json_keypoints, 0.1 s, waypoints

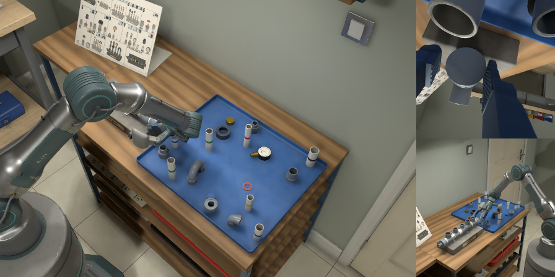R 589 -50 77, 6 76 -64, -100 7 0, 59. Base. Camera -78 -778 1209, 51 37 -78, 59 -81 1
{"arm": {"points": [581.8, -142.2, 153.5, 628.3, -53.3, 76.7, 549.1, -47.6, 76.3]}, "base": [0.0, 0.0, 0.000]}

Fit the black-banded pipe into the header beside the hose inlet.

{"arm": {"points": [579.0, -155.9, 173.8, 626.1, -67.6, 96.7, 546.9, -61.3, 96.3]}}
